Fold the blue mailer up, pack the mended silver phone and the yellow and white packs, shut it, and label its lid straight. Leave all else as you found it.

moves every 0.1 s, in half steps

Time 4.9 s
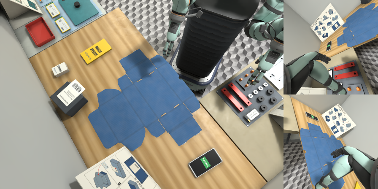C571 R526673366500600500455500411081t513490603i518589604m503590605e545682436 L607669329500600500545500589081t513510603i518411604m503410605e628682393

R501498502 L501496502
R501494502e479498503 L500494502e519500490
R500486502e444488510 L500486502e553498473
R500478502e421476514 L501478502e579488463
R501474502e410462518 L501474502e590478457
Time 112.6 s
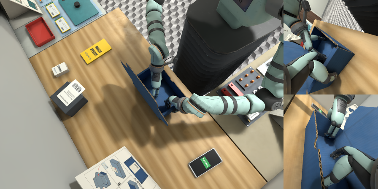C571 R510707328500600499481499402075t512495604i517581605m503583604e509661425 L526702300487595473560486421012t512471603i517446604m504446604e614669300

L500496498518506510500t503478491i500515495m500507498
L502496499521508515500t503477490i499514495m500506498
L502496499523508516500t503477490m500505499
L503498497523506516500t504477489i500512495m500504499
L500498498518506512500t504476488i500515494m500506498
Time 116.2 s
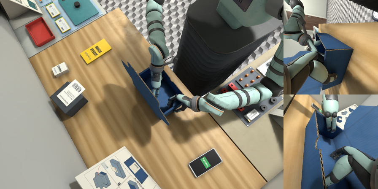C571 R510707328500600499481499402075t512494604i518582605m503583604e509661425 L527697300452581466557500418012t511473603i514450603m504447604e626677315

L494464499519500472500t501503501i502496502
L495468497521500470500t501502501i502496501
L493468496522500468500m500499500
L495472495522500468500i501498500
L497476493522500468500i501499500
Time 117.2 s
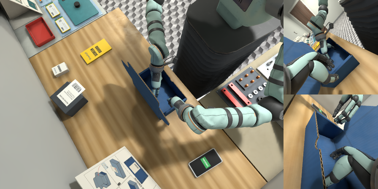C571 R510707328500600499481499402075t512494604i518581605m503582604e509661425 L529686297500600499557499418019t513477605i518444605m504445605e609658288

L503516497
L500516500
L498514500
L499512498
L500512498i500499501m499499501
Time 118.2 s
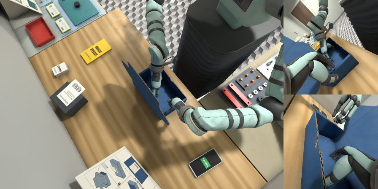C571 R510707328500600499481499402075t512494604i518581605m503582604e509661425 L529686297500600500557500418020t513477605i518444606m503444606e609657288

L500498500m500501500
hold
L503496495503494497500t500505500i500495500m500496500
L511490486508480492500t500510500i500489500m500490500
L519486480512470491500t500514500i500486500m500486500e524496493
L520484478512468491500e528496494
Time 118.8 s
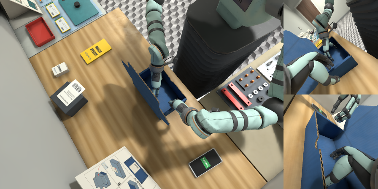C571 R510707328500600499481499402075t512494604i518581605m503582604e509661425 L532684295504600505568501426036t512485605i518436605m503436606e613656287

L520486478513468489500e527490492
L520486478513466489500e529488492
L520486478513466489500e529488492
L520486478513468489500e529488492
L516486477514470491500e524490493
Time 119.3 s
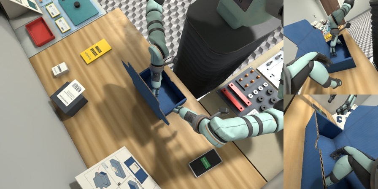C571 R510707328500600499481499402075t512494604i518581605m503582604e509660425 L537681290510598518586501449048t512491605i518430605m503430606e620653285

L510488476518470494500
L504490472520470494500
L501490471521472497500
L501490471523472497500
L501490471523470497500
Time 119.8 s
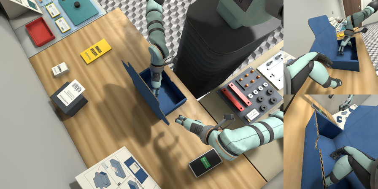C571 R510707328500600499481499402075t512494604i518581605m503582604e509660425 L539678282506591541597504478048t512491605i518430605m503430606e624652284

L501492471521470497500
L501492471521472499500
L501492471521472499500
L501492471521472497500
L500490473523472497500
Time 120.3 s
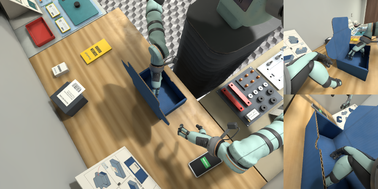C571 R510707328500600499481499402075t512494604i518581605m503582604e509660425 L539675275494580559600504506048t512491605i518430605m503430606e628651284

L500490473523470497500
L490492473521470499500e501510506
L470496472520472503500
L449498474519470505500
L434500474519470507500
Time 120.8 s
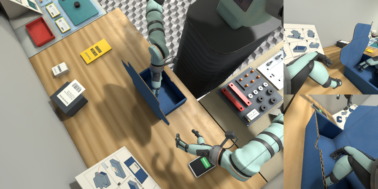C571 R510707328500600499481499402075t512494604i517581605m503582604e509661425 L533673268475566570594500534048t512491605i518430605m503430606e625654285

L425500476517468508500
L423500476517468508500
L424506490515478508500
L424516517509496506500
L434520544503512503500
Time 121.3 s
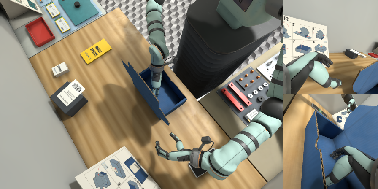C571 R510707328500600499481499402075t512494604i517581605m503582604e509661425 L513675264457553573586500551048t512491605i518430605m503430606e610657288

L451518569500526500500
L471510561498526500500
L489502528
L499500506500504500500
hold
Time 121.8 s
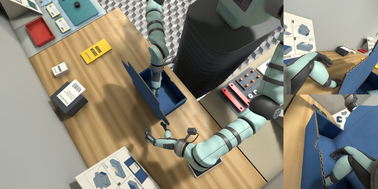C571 R510707328500600499481499402075t512494604i518581605m503582604e509661425 L506678276468553578593500538048t512491605i518430605m503430606e602658289

L500498500
hold
L500498502
L506500510
L516502518
L522502520
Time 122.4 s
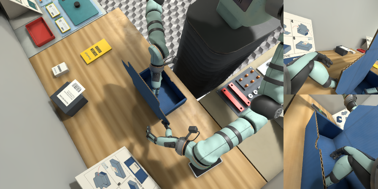C571 R510707328500600499481499402075t512494604i518581605m503582604e509661425 L508678278469553579593500537048t512491605i518430605m503430606e605659290

L525500516
L525498516
L525498518500496500500
L524494520500492500500
L524490522502488500500t502504500
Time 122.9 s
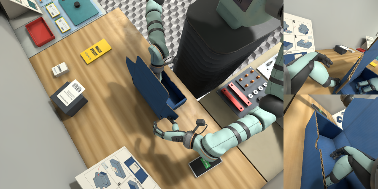C571 R510707328500600498481498402075t512494604i518581605m503582604e509661425 L514678282466554577592500540044t511487604i518430605m503430606e614662292

L519484523502486500500t502506500
L514480526500488500500t503508500e534510514
L507476530500488500500t504509500
L499476533502486500500t504507500i500502500m500503499
L489478530502486500500m500503500
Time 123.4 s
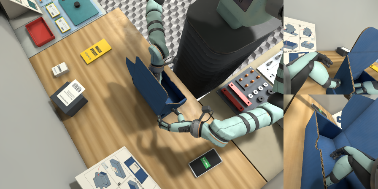C571 R510707328500600498481498402075t512494604i518581605m503582604e509660425 L517673289456553572586500552048t512491604i518430605m503430605e623664295

L481480528502488500500t502499501i500503500
L474484525500492500500t501495500
L468488521t501484499i500508499m500503499
L469492517t503474495i500515498m500508498
L472496514t503472493i500517496m500510497
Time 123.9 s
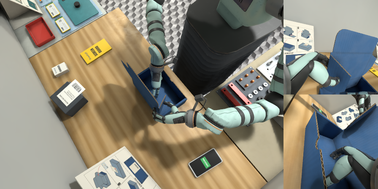C571 R510707328500600499481499402075t512494604i518581605m503582604e509660425 L511669295452553570582500557036t511484604i518436605m503434605e620665296

L478498513i500514497m500509499
L487498513t502483495i499515496m500509499
L491498510t502487496i499514496m500508499
L493496504t502492498i500509498
L493498503t502494499i500506499m500504500
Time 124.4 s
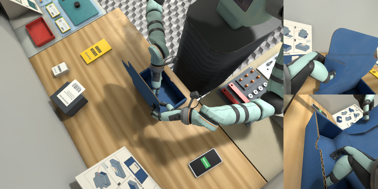C571 R510707328500600499481499402075t512494604i517581605m503582604e509660425 L507669297452553569582500557003t512465601i517451603m503449602e617666296

Lt502496500i500505500m500501501
L495498505t501498500i500503500
Lt502496499i500505499m500501500
Lt503486494i500512495m500505498
Lt504478489i500518492m501508497
Lt504478488
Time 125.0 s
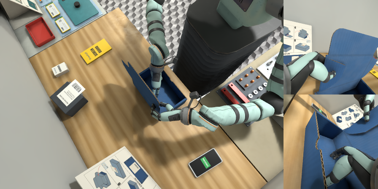C571 R510707328500600499481498402075t512494604i517581605m503582604e509661425 L507669297452553569582500557002t511466602i516452603m503451603e617665296

Lt505476487i501519491m501508496
Lm500508496
Li503519491m500509496
Lt505477488
hold
Lt504482491i500514494m500506497
Lt501493497i500505498m500502499
Lt500501500i500499500m500499500
Lt500501500i501499500m500499500
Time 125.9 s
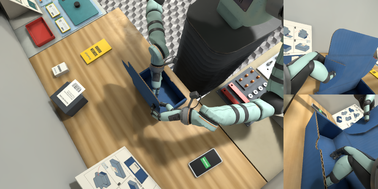C571 R510707328500600499481498402075t512494604i517581605m503582604e509660425 L507669297451553569582500557004t511467602i516451604m503451603e617665296

Lt500502500i500498500m500498500
hold
L498496501t501502500i500497500m500497500
L502480500t501502500i500497500m500497500
L504460499t501503500i500497500m500497500
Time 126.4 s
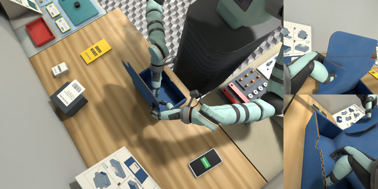C571 R510707328500600499481499402075t512494604i518581605m503582604e509660425 L507666297452553569582500557012t510471602i516446604m503447604e617665296

L507442497t502508501i501493501m500495501
L510432492t503510502i501491501m500495501e500476473
L520432476t503515502i502487501m501490502
R499512506 L532438458t502507501i501495500m500494501
R498474508 L546448443t500508500i501494500m500491500
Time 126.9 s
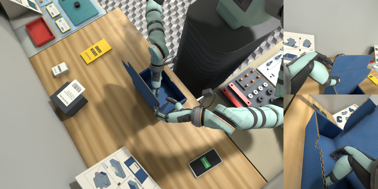C571 R509707328500600500481500402075t513495604i518582605m503583604e509661425 L514650291452553569582500557037t513485604i517435605m503437605e620657288

R498428510 L559458442500502500500t499501500i500499500m500497500
R497392512500498500500t500500501i500501500 L566478481489510493500t499506500i500494500m500493500e551470485
R497388520t500504500i500497500m500497500 L570496527476518488500t500511500i500490500m500490500e551476493
R488406540498502491500t500505500i500495500m500494500 L569506547470520487500t500516500i500485500m500485500e550474495
R475428562496508483500t500503499 L569510549471522485500t500514500i500488500m500487500e550470495
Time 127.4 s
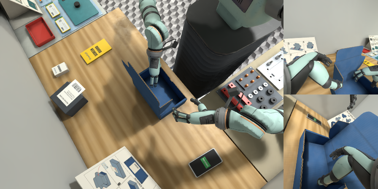C571 R507682334504600498480499402066t513500605i518579605m503579605e501654428 L532648291465568564588502547064t513498604i518421605m503422605e634648284

R464454582495512476500t500503500i500495500m500495501 L567512547471522483500e548470497
R455472594493516470500t500501500i500499500m500499500 L561514545471522485500e542470497
R452482600492516465500t500511501i500494501m500496500 L539520544472524489500
R452484598491516467500t500502500i500498500m500498500 L515524542471524491500
R450486573488520471500t500504500i500496500m500495500 L494528542470524495500
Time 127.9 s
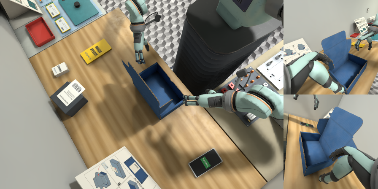C571 R497676356528595490467499406055t513506605i518573606m503574605e497653454 L543653301483585550596502529075t512504604i518417605m503417605e642642283

R448488545486524472500t500501499m500496500 L484530541470526497500
R448492529486524474500t500503500i500497500 L481532539472526498500
R449492523485524476500t500503500 L481532539472524498500e453518497
R448492521485526476500t501515499i499489499m500494499 L480530541470524497500e451522499
R450494521485526476500t500502500i500499500m500499500 L482530541469524499500
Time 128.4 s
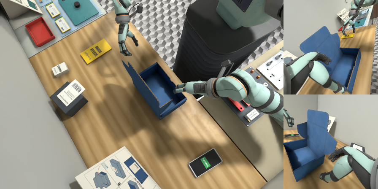C571 R481673364547582466444498417041t513514605i517566605m504568605e500654465 L537664311496597524600503503075t512504604i518417605m503417605e630646281

R450494521485526478500t500498500 L482530541471524499500
R449494515485526478500t499494500 L480532541472524498500
R444496485482526479500 L473536535474522498500
R437502454480526481500e501520443 L465540527478518499500
R434504431479526483500e498518421 L444548512488510499500
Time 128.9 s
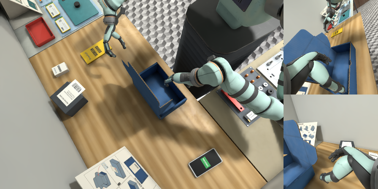C571 R465673359552564442426500433047t513509604i518570606m503569605e502657461 L529675319500600500598500483075t512504604i518417605m503417605e616652283

R437504419481524483500e496508411 L427560497
R460510415486510489500 L438576494
R492516412489494493500 L462590495
R531516421494480499500 L482598498
R554514435500472502500 L492598498
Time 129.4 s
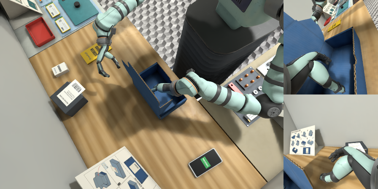C571 R460676338558552437426500432048t513509604i518570606m503569605e501657437 L516696318501600500598499482075t512504604i518417605m503417605e608662293

R542506463500480502500 L500574500e511530531
L502544500e509520523
R504496501 L502528500
L502524500
L504524501
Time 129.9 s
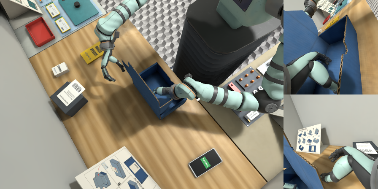C571 R466677334562553442433499426048t513509604i518570606m503569605e501655432 L516707318499600500598501482075t512505604i518417605m503418604e610666297

hold
Lm501498502
Lt502499501m501497502
Lt502498501
Lm501496502
R498500500
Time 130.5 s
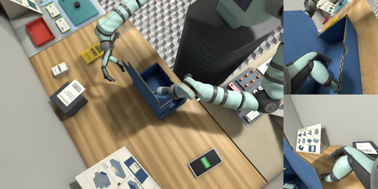C571 R466677334562553442432499426048t513509604i518570606m503569605e501655432 L516707318499600500598501482075t512505604i518417605m503419604e610666298

Lm502495503
hold
Lt502498500m502494503
R498498500 L504524499
Lt502498500m501493502
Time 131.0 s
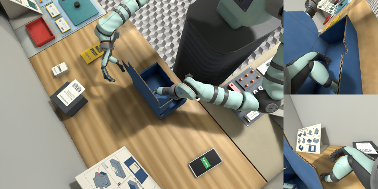C571 R466677334562553442432499426048t513509604i518570606m503569605e501655431 L516707318498600500598502482074t513505604i518417605m504419605e610667298

R503500503 Lt502497501
R517502508
R524502512 Lm501492501
R523500514
R523500516
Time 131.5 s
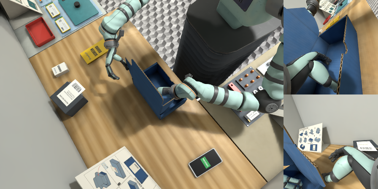C571 R471678337562553442432499426047t512510604i518570606m503569605e503659436 L516707318498600500598502482074t513505605i518417605m504418605e610666298

R525500516500502498500 Lm501491501
R525496514500506498500
R525492514500510500500t501496500
R526488512500512500500t502494500 Lm500490501
R529482507500512498500
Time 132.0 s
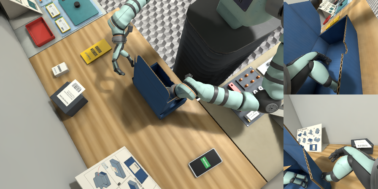C571 R478676341557553438426500432043t511514604i518570606m503569605e507663445 L516707318498600500598502482074t513505605i518417605m504419605e610666298

R529478501500512498500t503492501
R529478490500512500500t503491501 Lm500489500
R525478481500514500500t503497501i500498500m500498500 Lt502497500
R519478474498514500500
R514482468499512498500t502504500i500496500m500496500 Lm501488500
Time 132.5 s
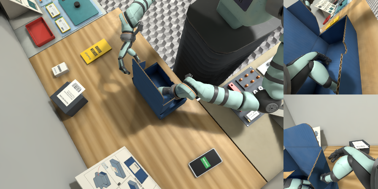C571 R484671337549553431419499442046t511509605i518568606m504568605e510667447 L516707318498600500598502482074t512504604i518417605m503418605e610666297

R511486463500506498500
R504492464t501504500i500495500m500495500
R498496465t502504500
R499498471t502504500i500494500m500495500 Lt502498501
R505500481t502501500i500498500m500499500
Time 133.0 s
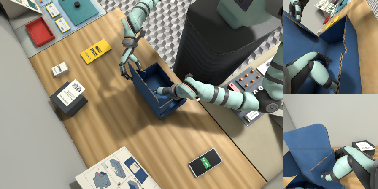C571 R486669329548553430418500443035t511513605i518561606m504562605e511666439 L516707318498600500598502482074t512504604i518417605m504417605e610666297

R505500487t502506499i500496499m500499499
R501500488
Rt502507499i500495499m500497500 Lt503498501m501488500
hold
R497500497t502505500
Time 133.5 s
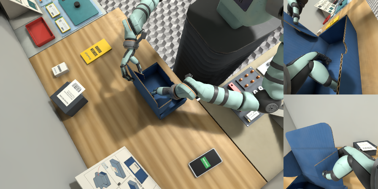C571 R487669327548553430418500443027t512519604i518557605m504559605e511666437 L516707318498600499598501482074t513504605i518417605m504417605e610666297

Rt501505500i500497500m500498500
Rm500498500 Lt502499500m500488500
Rt501505499i500496499m500497499 L502524500501500496500
Rt501506499i500495499m500496499
Rt501508499i500494499 Lm500487500
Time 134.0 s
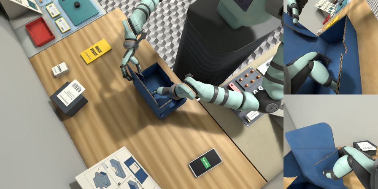C571 R487669327548553430418500443021t512521604i518555605m504555604e511666437 L516707318498600499598502482074t513504605i518417605m504417605e610666297

Rt501508499 Lt503500500m500488500
Rt501509498i499494499m500497500
Rt501510498i499492498m500497500
Rt501510498i499492498m500496500
Rt501510497i500491497m500496499
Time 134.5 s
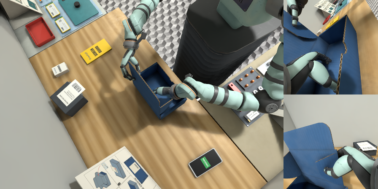C571 R487669327548553430418500443009t513529603i517549604m504551604e511666437 L516707318498600499598502482075t513504604i518417605m504415605e610666297

R496500499t501510497i500491498m500496499 Lm500490500
R494502501t501510497i500491498m500496499
Lm500491500
R496500501t500510497i499492497m500497500 Lm500492500
Rt500513495i499490496m500496499
Rt500514494i499489495 Lt503501500m500493500
Rt500507498i500495498m500498499
Rt501500500i501500500m500501500 Lm500494500
Rt500499500i501501500m500502500
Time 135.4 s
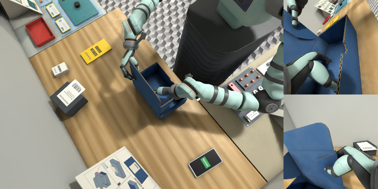C571 R486669327548553430418500443005t513530603i518547604m503548604e511666437 L516707318498600499598502482075t513504604i518417605m504415605e610666297

Rt500498500i500502500m500502500 Lm499494501
Rt500498500i500502500m500503500 Lm499495501
hold
Lm500495501
hold
